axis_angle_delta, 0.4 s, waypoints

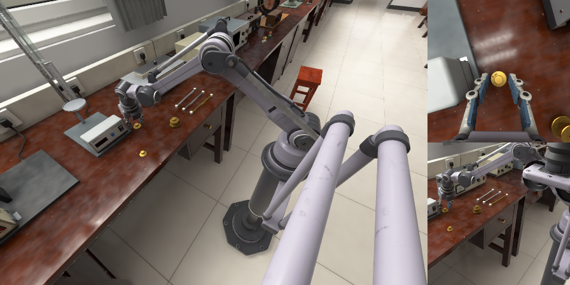R 667 113 32, 37 -11 -92, -31 -95 -1, 42. Camera 41 415 582, 34 -55 -77, -85 -53 0

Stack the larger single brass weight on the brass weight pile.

position: 0.0 0.0 -0.1; rotation: -0.12 -0.90 -0.42 0.1
